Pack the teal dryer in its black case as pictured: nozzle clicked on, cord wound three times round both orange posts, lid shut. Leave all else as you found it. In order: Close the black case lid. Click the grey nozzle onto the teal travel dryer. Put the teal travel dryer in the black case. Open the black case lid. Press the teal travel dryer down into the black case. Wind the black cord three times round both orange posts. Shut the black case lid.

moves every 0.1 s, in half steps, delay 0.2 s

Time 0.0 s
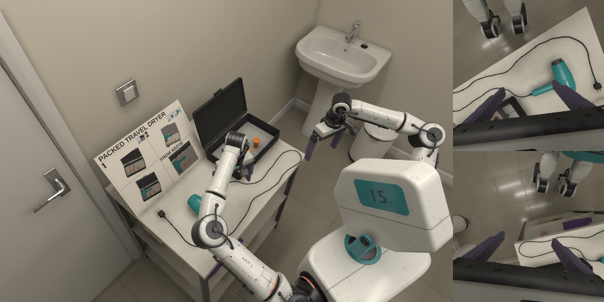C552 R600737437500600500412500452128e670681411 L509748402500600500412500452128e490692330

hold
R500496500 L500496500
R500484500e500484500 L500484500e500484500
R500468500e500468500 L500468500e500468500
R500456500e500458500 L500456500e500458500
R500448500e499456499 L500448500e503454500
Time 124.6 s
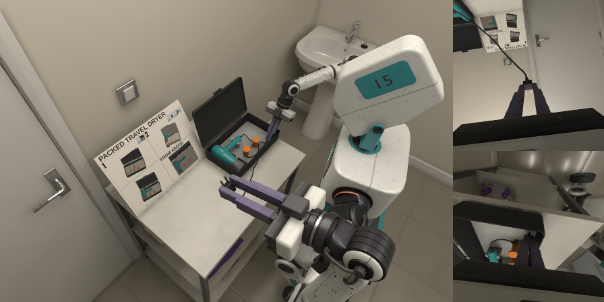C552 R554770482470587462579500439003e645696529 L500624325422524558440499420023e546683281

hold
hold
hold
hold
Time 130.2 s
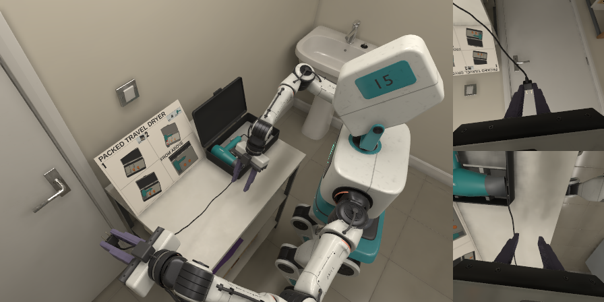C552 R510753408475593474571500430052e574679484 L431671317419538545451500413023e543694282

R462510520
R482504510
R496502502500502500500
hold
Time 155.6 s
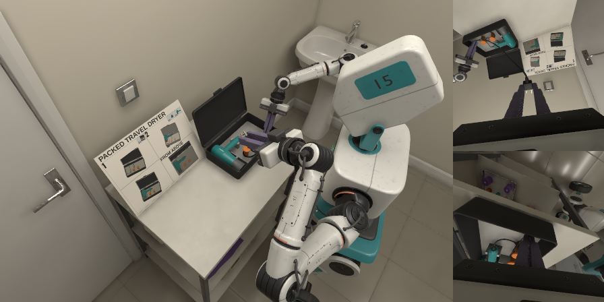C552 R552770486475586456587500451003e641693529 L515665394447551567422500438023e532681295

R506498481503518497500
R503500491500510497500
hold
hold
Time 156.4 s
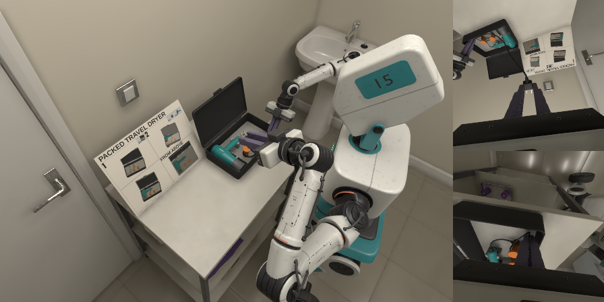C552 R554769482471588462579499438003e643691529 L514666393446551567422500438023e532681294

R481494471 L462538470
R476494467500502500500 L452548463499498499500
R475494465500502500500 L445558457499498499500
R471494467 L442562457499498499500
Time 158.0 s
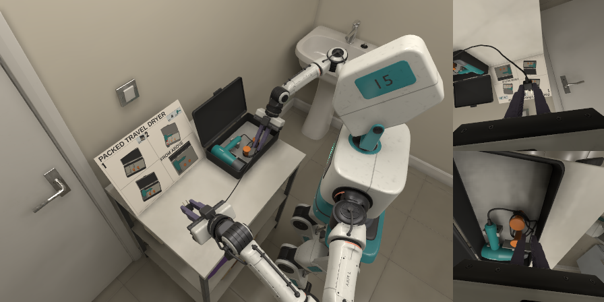C552 R538764463469587463578500437015e622685525 L466716357445556562425500434023e562695271

R503480503 L455548466
R503462500 L464536471497498500500
R501450496 L474526478
R495446479503500497500e490466490 L484516488499498499500
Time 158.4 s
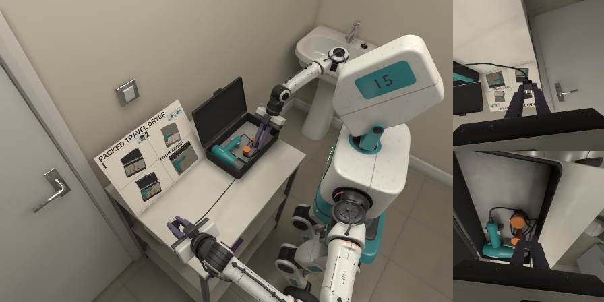C552 R539757464469587463577500437015e623683526 L456726350444557561426500432023e559695272

R489450457504502496500e465456478 L491508495
R482462434504502496500e445454468 L496504496
R479478417504502496500e431460460
R477490407506502497500
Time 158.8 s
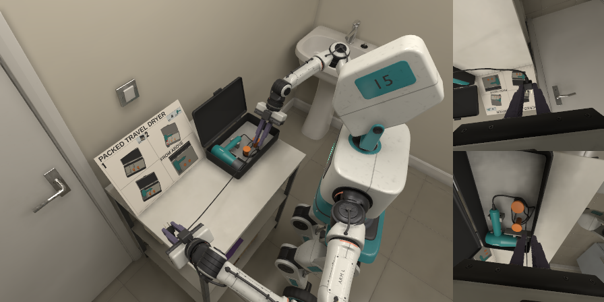C552 R536749455471589465577500436015e617675521 L455728349444558560427500432023e558696272

R478500400506500497500
R480504399504500496500e419472432
R480504396504502496500e423472425
R478502397504502496500e427478417
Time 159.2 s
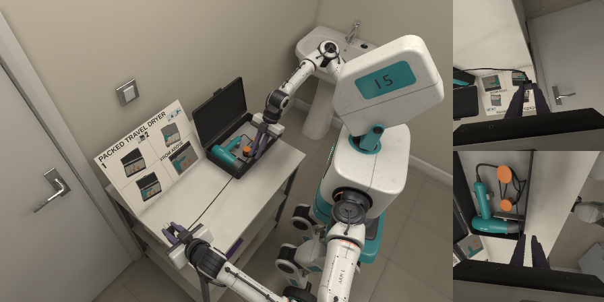C552 R531748431474592470576500435015e599668508 L455728349444558560427500432023e558696272

R478504397503502497500e434484416
R480504402503500497500e442490416
R483502410504500498500
R486502433
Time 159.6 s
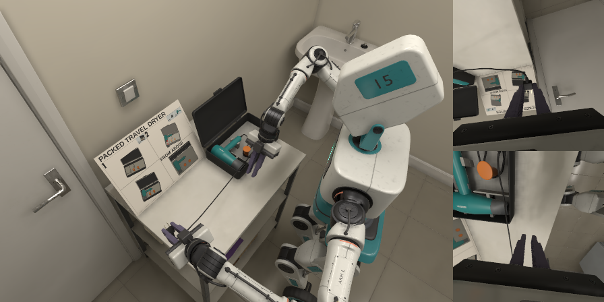C552 R527749409477593473576500435015e584664489 L455728349444558560427500432023e558695272

R492502456501502499500
R495500479
hold
hold
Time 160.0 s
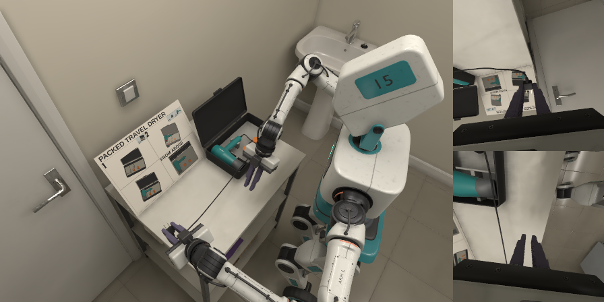C552 R525749401478594475575500434015e578664479 L455728349444558560427500432023e558696272

hold
R488500507499500501537
R472502515499502501500
R451502526499506501500
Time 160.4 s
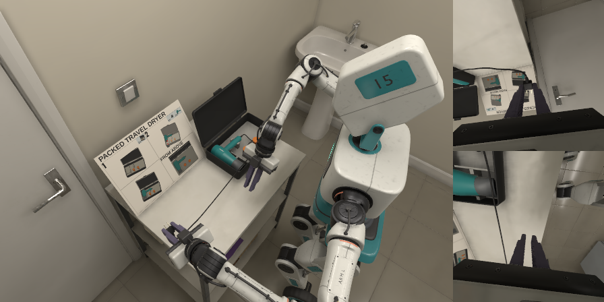C552 R524749401477594474575500434015e578665480 L455727349444557560427500432023e558696272

R433502533497508503500e492520503
R425502536497510503500e492520500
R429502535497510503500e489524498
R444502527499508501500e491520497
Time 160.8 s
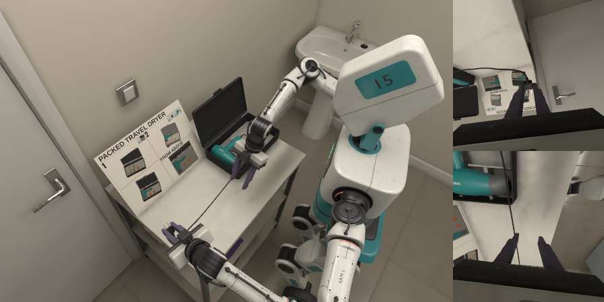C552 R511749408474593474571500430052e576669481 L455727349444558560427500432023e558696272

R464500518
R482500510500502503500
hold
hold
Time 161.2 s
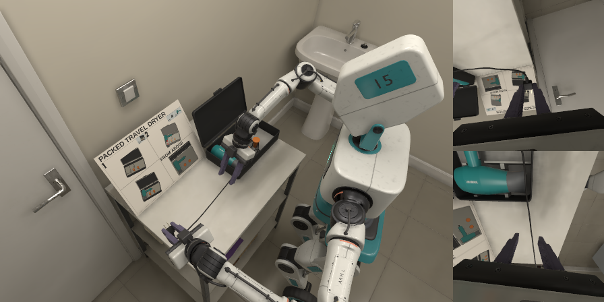C552 R502750412473593474569500427052e575673480 L455727349444558560427500432023e558695272

hold
R500510492500502500486
R499522483
R501532479501500499500
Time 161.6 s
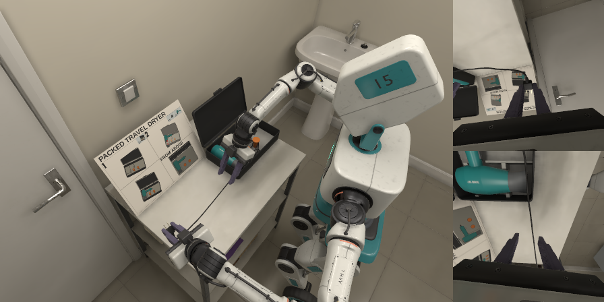C552 R502750412472592474568500427052e574673480 L455727349444558560427500432023e558695272

R501536482501500499481
R501530490
R501520496
R500510500
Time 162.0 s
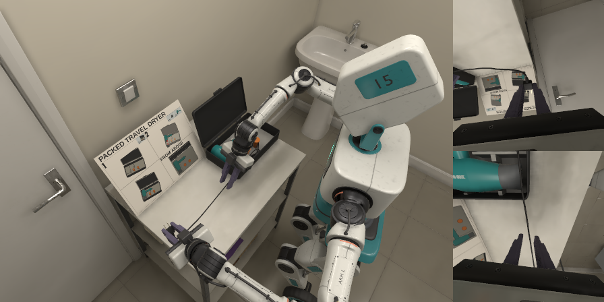C552 R502757408473593475568500426030e572677477 L455728349444558560427500432023e558696272

hold
R500500500
R500500500500500500470
hold
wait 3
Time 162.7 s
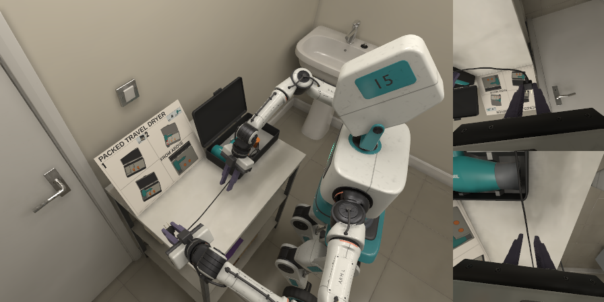C552 R502759408473593475568500426030e572677477 L455727349444558560427500432023e558696272

hold
hold
hold
hold
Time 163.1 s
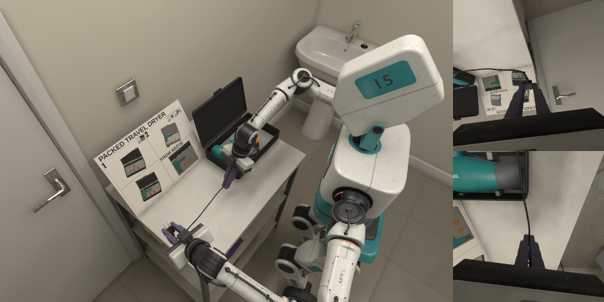C552 R502759408473593475568500426003e572677477 L455727349444558560427500432023e558696272

R499498501500502500500 L503500503
R490498510499506501500 L510496518500504500500
R479496522499512501500e504490501 L518494536500510500500
R467494538497520503500e504490504 L523494549497512500500
R456492550499528504500 L524494550499512499500
R457492555497532506500 L523494546499510499500
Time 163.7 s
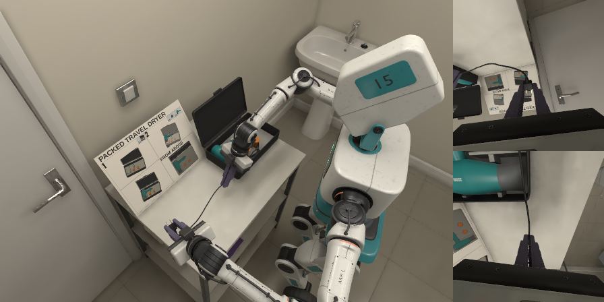C552 R499758411470592476563500422003e573676477 L458727354447558562424500435023e557696273

R462492552497534506500 L520496538500508500500
R471490552499536504500 L518494536500508500500
R478490550499538504500 L518494536500508500500
R480490550499538504500e508474497 L520496538499508499500
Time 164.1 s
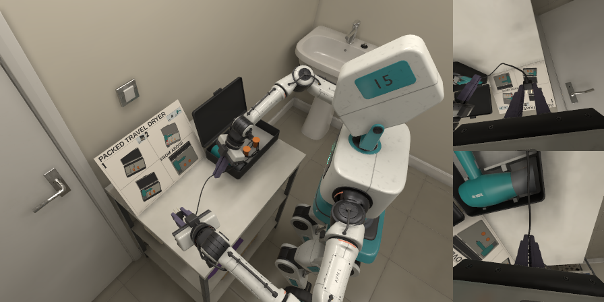C552 R490757423462591482542500409003e574674479 L462726363452558565420500441023e554697275

R485492549499538504500 L521496539499510499500
R494494547500538503500 L523494543500510500500
R509498546500538500500 L523494546500510500500
R521498545500538497500 L524494550499510499500
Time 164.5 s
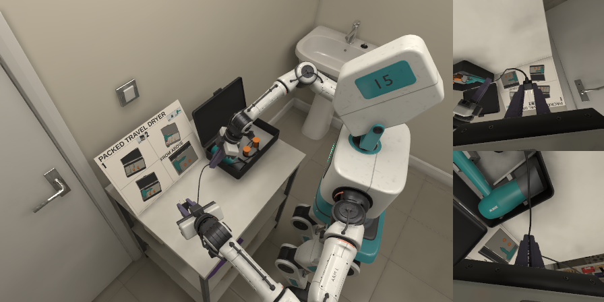C552 R487755435455589495511500401003e575669479 L467724373457559568415500447023e550697276

R528500543501538496500 L526494552499512499500
R531502543500538494500e513472495 L527492553499512499500e475498518
R531502543498538496500 L529492554499512499500
R535502544498538496500e510490512 L529492557500512500500
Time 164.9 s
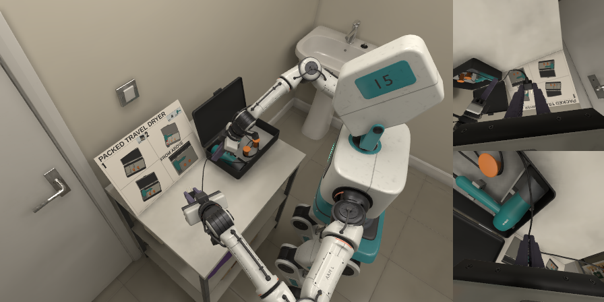C552 R491754443457590506485500401003e578664478 L472723383463560571412500453023e545698280

R540504545500538494500e509498520 L530494558500514500500
R545506545500536494500e513492518 L529492557500514500500
R552508546498536496500e516492524 L529492557499512499500
R555512546498536496500e518500533 L527492556499512499500
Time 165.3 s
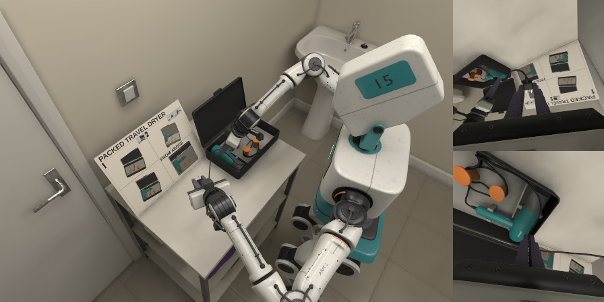C552 R501755454464592518455500411003e581661481 L479721397471561574407500463023e538698285

R554516542498532496500 L527492553497512500500
R541530530498520496500 L524494547499510501500
R526542519498508496500e501522523 L523494543500510500500
R516552509497500494500e494540527 L520494540500508500500
